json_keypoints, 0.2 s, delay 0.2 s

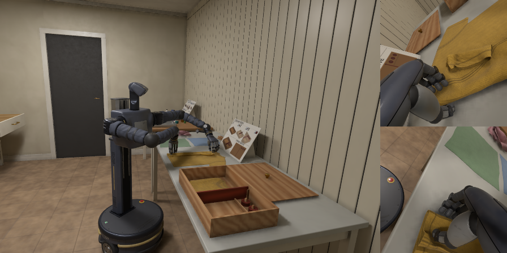R 269 173 17, 8 -9 -99, -66 74 -12, 32, tips 15 23 124, 21 70 125, 4 71 125, -13 72 121, -28 72 109. L 492 443 20, 18 -11 -98, -82 54 -21, 34, tips 15 -21 124, 21 -71 125, 4 -70 126, -13 -71 121, -28 -73 109. Base. Camera 1318 -1176 605, -53 82 -21, 83 55 4
{"right": {"points": [259.9, 183.6, 136.7, 286.7, 154.0, 20.5, 252.0, 192.7, 14.4], "thumb": [15.1, 23.0, 124.4], "index": [20.7, 70.0, 125.5], "middle": [4.2, 70.8, 125.0], "ring": [-12.9, 71.7, 121.2], "little": [-27.8, 72.2, 108.8]}, "left": {"points": [470.4, 456.6, 137.5, 470.1, 457.4, 14.5, 514.2, 428.5, 26.1], "thumb": [14.6, -21.4, 124.1], "index": [20.7, -70.7, 125.2], "middle": [3.8, -70.0, 125.5], "ring": [-12.7, -71.2, 121.4], "little": [-27.8, -73.4, 109.5]}, "base": [0.0, 0.0, 0.000]}

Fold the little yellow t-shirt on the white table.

{"right": {"points": [261.0, 183.4, 135.0, 287.9, 154.5, 19.9, 261.4, 184.1, 13.3], "thumb": [15.2, 29.0, 124.4], "index": [20.7, 62.2, 125.5], "middle": [4.2, 64.5, 125.0], "ring": [-12.9, 65.4, 121.2], "little": [-27.9, 64.2, 108.8]}, "left": {"points": [466.2, 460.1, 132.2, 480.1, 451.3, 11.5, 513.4, 429.5, 24.2], "thumb": [14.6, -25.9, 124.1], "index": [20.6, -64.4, 125.2], "middle": [3.8, -60.4, 125.1], "ring": [-12.7, -63.3, 121.4], "little": [-27.9, -65.7, 109.5]}}
